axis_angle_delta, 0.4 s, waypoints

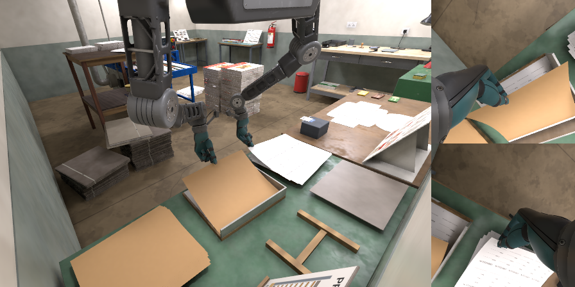R 173 -218 899, -82 2 -57, 56 -11 -82, 0, tips 15 40 126, 16 53 126, 6 44 74, -10 40 66. L 151 31 931, -83 8 -56, -56 -3 83, 0, tips 15 -40 125, 16 -54 126, 6 -44 66, -10 -41 59. Base. Camera -438 484 1465, 67 -53 -51, -64 -77 -4

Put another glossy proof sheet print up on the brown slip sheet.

right position: 0.9 0.0 1.5; rotation: 0.19 0.97 -0.17 0.2; thumb: 0.1 0.9 -0.4; index: 0.2 -1.0 -0.3; middle: 0.0 0.0 -0.5; ring: 0.0 0.0 -0.5
left position: 0.5 -0.3 -5.5; rotation: -0.55 -0.57 0.61 0.9; thumb: 0.1 -0.9 -0.3; index: 0.2 0.9 -0.3; middle: 0.0 0.0 0.0; ring: 0.0 0.0 0.0
base: 0.0 0.0 0.0
